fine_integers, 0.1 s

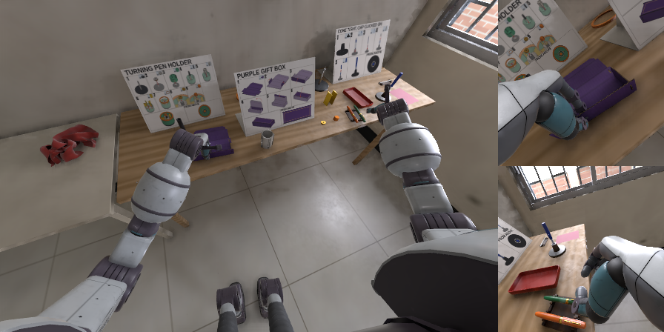R 763 -765 94, 71 -4 -70, -7 -100 -1, 11, tips 24 36 133, 26 81 135, 8 54 92. L 664 116 25, 0 0 -100, -100 -2 0, 0, tips 22 -49 152, 32 -65 154, 6 -64 154. Base. Camera 171 -11 670, 53 -8 -85, -16 -99 0
76285,-76531,9423,28787,-1070,12134,1102,2401,3598,13290,2624,8057,13528,845,5425,9246,66354,11590,2536,22467,-21930,64,0,2241,-4866,15206,3217,-6482,15388,578,-6392,15392,0,0,0

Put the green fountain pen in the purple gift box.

79230,-76514,6632,30232,-1512,10722,1082,2410,3595,13283,2625,8059,13524,845,5434,9185,66353,11475,2127,22452,-21932,102,0,2530,-8183,13649,2907,-4676,14584,662,-5370,14880,19,-12,1
